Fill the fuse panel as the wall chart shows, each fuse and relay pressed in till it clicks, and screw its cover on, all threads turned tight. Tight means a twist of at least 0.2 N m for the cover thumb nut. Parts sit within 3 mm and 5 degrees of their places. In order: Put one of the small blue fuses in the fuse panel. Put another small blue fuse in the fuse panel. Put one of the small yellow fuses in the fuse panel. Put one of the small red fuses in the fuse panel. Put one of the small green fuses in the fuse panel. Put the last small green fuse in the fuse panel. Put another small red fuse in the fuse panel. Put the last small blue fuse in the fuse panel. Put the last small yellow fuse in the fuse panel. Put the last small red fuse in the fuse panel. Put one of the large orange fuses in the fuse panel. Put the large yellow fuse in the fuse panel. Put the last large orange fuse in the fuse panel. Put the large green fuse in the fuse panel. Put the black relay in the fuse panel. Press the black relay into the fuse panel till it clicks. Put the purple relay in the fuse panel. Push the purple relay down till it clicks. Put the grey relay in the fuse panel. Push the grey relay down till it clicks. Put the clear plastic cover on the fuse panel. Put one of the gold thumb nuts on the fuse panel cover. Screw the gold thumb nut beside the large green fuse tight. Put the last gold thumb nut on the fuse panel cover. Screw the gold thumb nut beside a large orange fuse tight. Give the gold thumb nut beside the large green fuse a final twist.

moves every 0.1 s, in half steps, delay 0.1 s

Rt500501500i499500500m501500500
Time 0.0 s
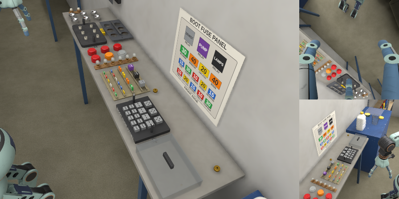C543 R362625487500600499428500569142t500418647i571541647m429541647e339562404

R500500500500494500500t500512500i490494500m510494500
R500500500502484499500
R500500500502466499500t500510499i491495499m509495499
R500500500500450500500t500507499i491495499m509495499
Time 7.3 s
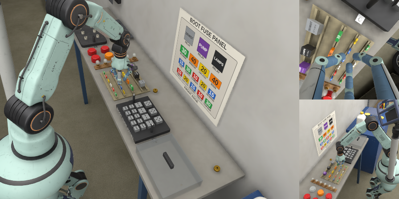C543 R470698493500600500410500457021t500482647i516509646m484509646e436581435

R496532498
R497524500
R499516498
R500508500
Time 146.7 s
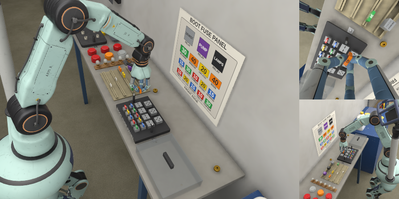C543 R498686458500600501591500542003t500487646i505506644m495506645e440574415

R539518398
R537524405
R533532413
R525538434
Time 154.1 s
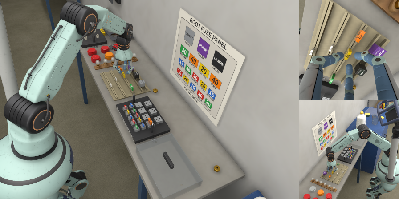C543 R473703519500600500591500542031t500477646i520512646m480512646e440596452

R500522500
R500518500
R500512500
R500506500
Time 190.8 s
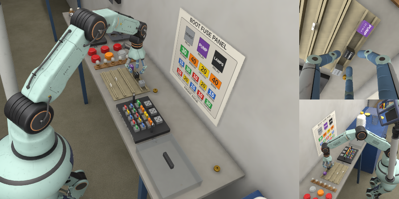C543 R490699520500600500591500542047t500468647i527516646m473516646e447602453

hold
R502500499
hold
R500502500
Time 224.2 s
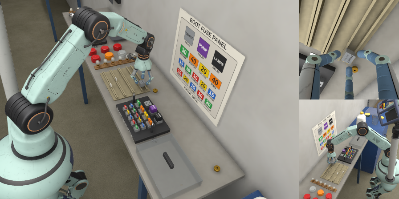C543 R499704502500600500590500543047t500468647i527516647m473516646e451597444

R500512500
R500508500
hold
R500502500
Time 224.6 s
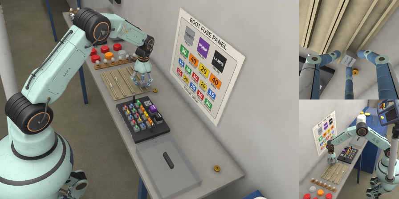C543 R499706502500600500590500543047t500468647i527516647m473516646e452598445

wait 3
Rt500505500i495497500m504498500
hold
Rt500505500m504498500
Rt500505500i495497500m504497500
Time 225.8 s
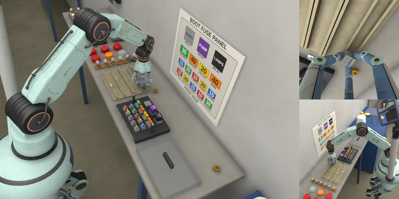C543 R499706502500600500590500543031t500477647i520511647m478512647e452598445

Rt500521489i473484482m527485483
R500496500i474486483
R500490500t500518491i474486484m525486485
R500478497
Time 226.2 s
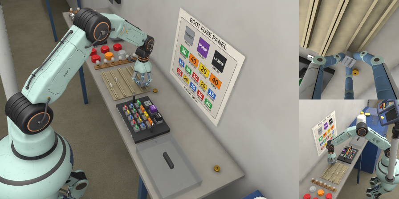C543 R499705502500600500590500543026t500480645i518510646m480511645e452597444

R501464492
R505454475
R510454447
R516460423
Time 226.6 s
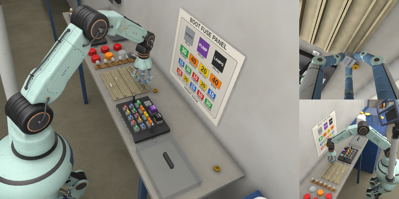C543 R500698498500600500590500543026t500480645i518510646m480511645e450591439

R519474409
R520488404
R517498403
R515504410
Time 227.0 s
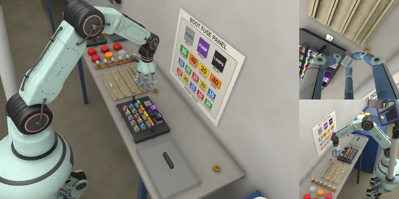C543 R504693478500600501590500543026t500480645i518510646m480511645e449584428

R516510420
R511516443i474487484
R507522468
R502522487
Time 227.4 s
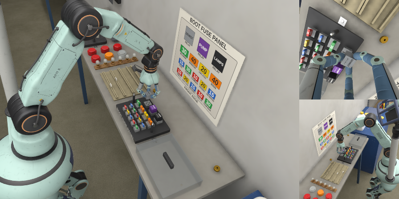C543 R507696463500600501590500543026t500480645i518510646m480511645e450582423

R502516496
R502508499
R500502500
hold
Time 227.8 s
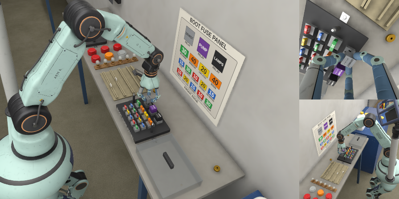C543 R507699462500600500590500543026t500480645i518510646m480511645e451583423

hold
R498502501
hold
R498502501i474488484m526487485
hold
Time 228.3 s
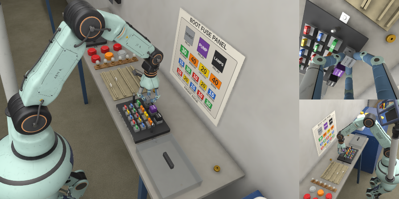C543 R507699462500600500590500543026t500480645i518510646m480511645e451583423

R500502500
R500504500
R500506500
R500506500
R500504500
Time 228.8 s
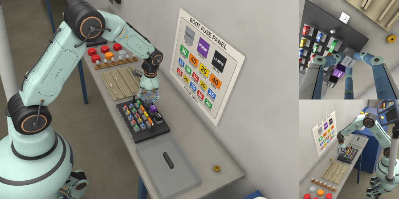C543 R507700462500600500590500543026t500480645i518510646m480511645e451584423

hold
R500502500
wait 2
Rt500509496i486493494m514494494
R500500500t500499500i499500500m501500500
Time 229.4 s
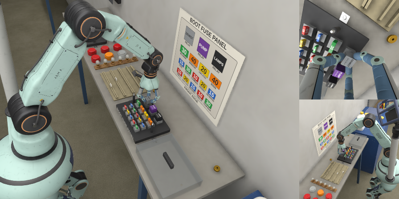C543 R507700462500600500590500543026t500480645i518510646m480511645e451584423

Rt500498500i502501500m498501500
R500500500t500496500i503502500m497502500
R500498500t500492501i507504500m494504500
R500496500t500492501i508505500m493504500
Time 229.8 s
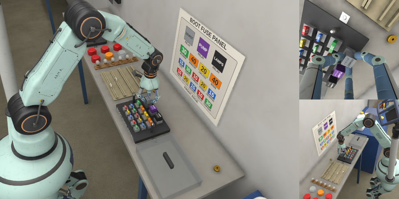C543 R507700462500600500590500543034t500476645i521512646m477513646e451583423

R500490500i505503500m496502500
R500482500t500497500
R500478500
R499478498t500499500
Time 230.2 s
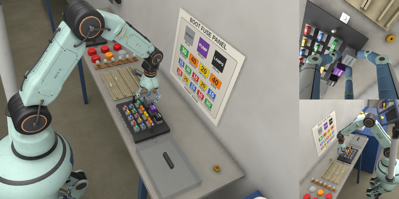C543 R507697462500600500590500543047t500469646i527515646m472516646e450582423

R499484498
R499490498
hold
hold
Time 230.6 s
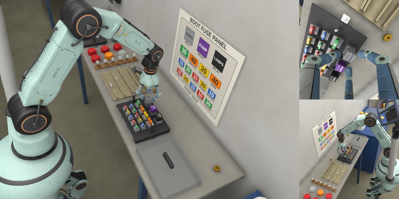C543 R506694462500600500590500543047t500469646i527515646m472516646e448581422

hold
Rt500504500i496498500m503499500
hold
Rt500504500i496498500m503499500
Rt500504500i496498500m503498500
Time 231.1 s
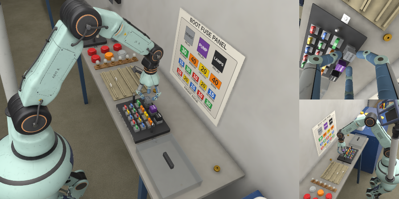C543 R506694462500600500590500543040t500473646i524514646m475515646e448581422

Rt500504500i496498500m503498500
Rt500504500i496498500m503498500
Rt500504500i496498500m503498500
Rt500504500i496498500m503498500
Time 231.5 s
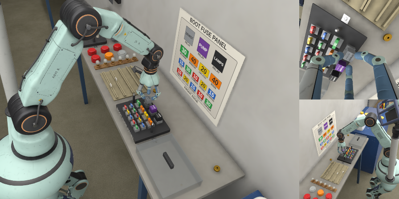C543 R506694462500600500590500543031t500478646i519511646m478512646e448581422

Rt500504500i496498500m503498500
Rt500504500i496497500m503498500
Rt500504500i496497500m503498500
Rt500504500i496497500m503498500
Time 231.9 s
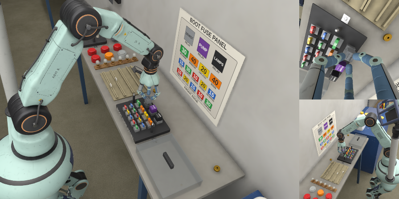C543 R506694462500600500590500543020t500483646i514508647m482510646e448581422

Rt500504500i496498500m499501500
Rt500504500i496498500
Rt500504500i496498500
Rt500504501i496497500m499501501
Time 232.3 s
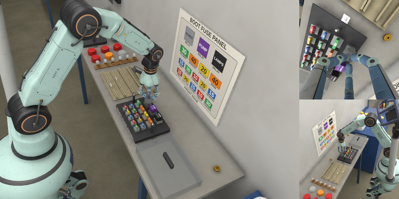C543 R506694462500600500590500543015t500488646i510506647m481511646e448581422

Rt500504501i496497500
Rt500505500i495497500
Rt500506500
Rt500511494i487493491m514492493
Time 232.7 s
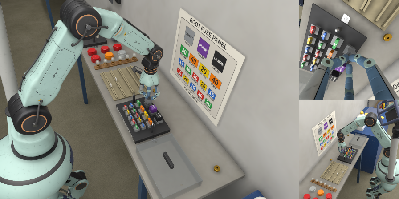C543 R506694462500600500590500543008t500493648i506504648m481511647e448581422

Rt500504499i497498499m505497500
hold
Rm499500503
R503504500m503498501
R503508500m505497500
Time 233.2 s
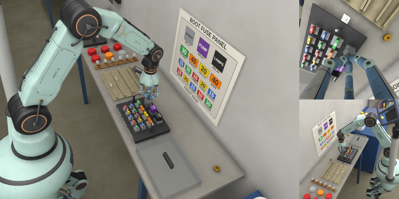C543 R506694462500600500590500543004t500494648i506505648m486508647e449581422

R502508499m505497500
R499510498m505497500
R497514500m505497500
R499518498m506497499
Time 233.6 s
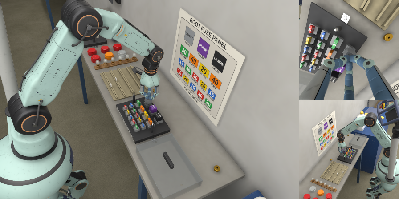C543 R507696462500600500590500543000t500494648i506505648m491505648e449582422

R500522500t500517490i479486485m520489486
R500526500t500529479i466479468m533482469
R500530500t500539465i457474445m542477448
R499532498i458474445m541477448
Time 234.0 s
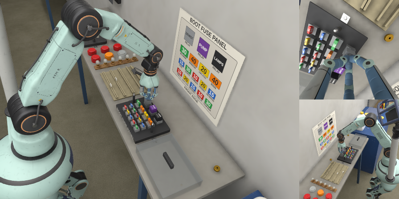C543 R507697462500600501590500543000t500495646i504504646m494503646e450583423

R500526497i458474446
R500528497
hold
Rm541477449
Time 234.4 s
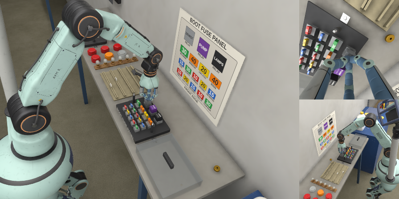C543 R506698462500600501590499543000t500496646i503505646m494503646e450583423

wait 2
R500514497t500532472i463476455m537479457
R500502497t500508491i484488483m516491484
R500498497t500475500i517507499m483510499
R499494498t500463501i533517501m470518501
R500490500
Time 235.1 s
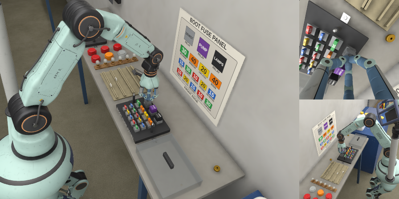C543 R507698462500600500590500543010t500484645i509505643m488505643e450582422

R500484500
R502472490
R504462478
R510462447
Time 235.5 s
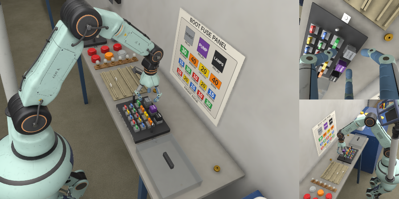C543 R507693460500600500590500543067t500458646i536521647m464520646e447580420

R515472419500498500500
R517482401500496500500
R519488396498496501500
R518496398498494501500
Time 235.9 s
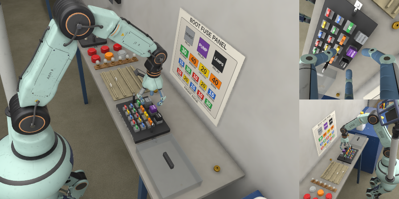C543 R510687443500600501590500545068t500458646i536521647m464520646e445576411

R519500396497492500500
R518500395499492498500
R518500395499494498500
R518500395497492500500
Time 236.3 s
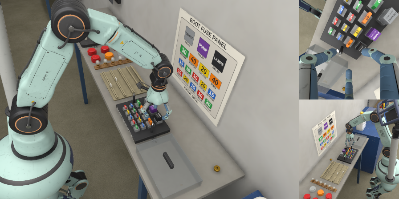C543 R515687420500600501587500549068t500458646i536521647m464520646e445574404

R519500396497492500500
R519500396498494501500
R518502398498494501500
R517508406
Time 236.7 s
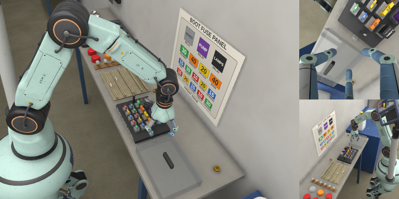C543 R519687398499600501584500554068t500458646i536521647m464520646e448575396

R515512419499496498500
R509516442
R507520465
R504518486
